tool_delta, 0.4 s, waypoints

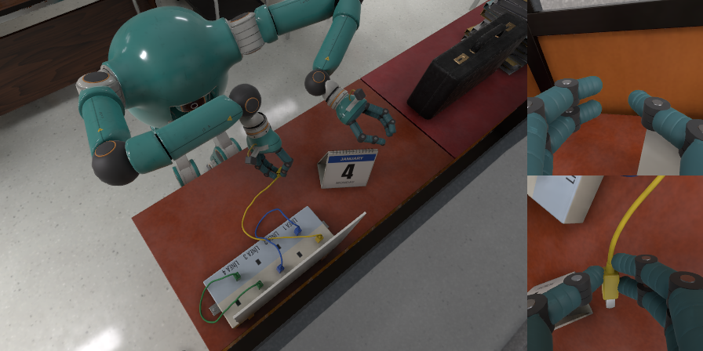R 53 742 400, 35 89 -28, -87 42 26, 6, tips 0 -17 145, 12 5 145, -12 8 146. L 340 682 483, 74 14 -65, -67 15 -73, 22, tips 0 20 145, 12 -19 146, -12 -19 147. Base. Camera 844, 2 89 46, 100 -2 0

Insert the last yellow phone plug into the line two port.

R577491472524545449494t500521490i500488494m500483492 L500500500500500500501t500501500i500499500m500499500 B500500500
